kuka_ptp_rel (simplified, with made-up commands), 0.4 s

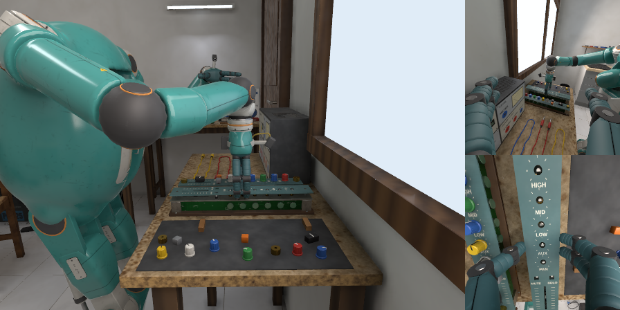R joints 61 45 -54 103 -111 97 -27, 438 -149 59, 1 -1 -100, 0 -100 1, 48, tips 0 -33 145, 12 32 146, -12 32 146. L joints 19 38 37 111 -60 91 -128, 368 293 339, 29 -96 -7, -96 -29 4, 126, tips 0 75 145, 12 -74 147, -12 -74 147. Torso joints 486. Base. Camera 425 -809 314, -1 97 -25, 100 1 -2

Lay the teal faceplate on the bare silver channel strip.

R: PTP_REL {A1 -0.75, A2 -0.33, A3 -0.69, A4 -0.61, A5 -0.97, A6 -1.06, A7 -0.36}
R: GRIP(33.4)
